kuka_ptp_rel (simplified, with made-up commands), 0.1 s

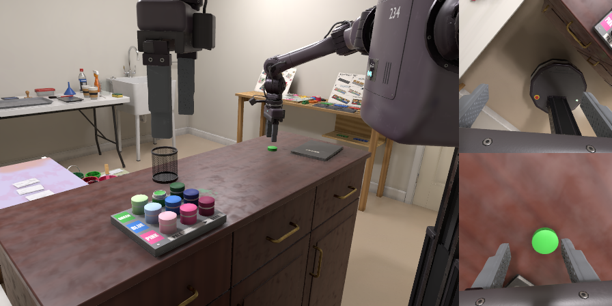R joints 96 94 -120 65 -68 9 48, 282 -692 63, 0 0 -100, 26 -97 0, 60. L joints -31 139 44 109 -76 38 145, 450 243 342, 0 0 -100, 0 -100 0, 110. Torso joints 841. Base. Camera 355 632 429, 7 -95 -32, -100 -8 3

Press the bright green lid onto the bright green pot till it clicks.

R: PTP_REL {A1 -0.70, A2 -0.58, A3 -0.71, A4 -1.43, A5 0.99, A6 1.28, A7 -0.46}
L: PTP_REL {A1 0.04, A2 -0.06, A3 -0.01, A4 0.05, A5 -0.01, A6 -0.02, A7 0.00}
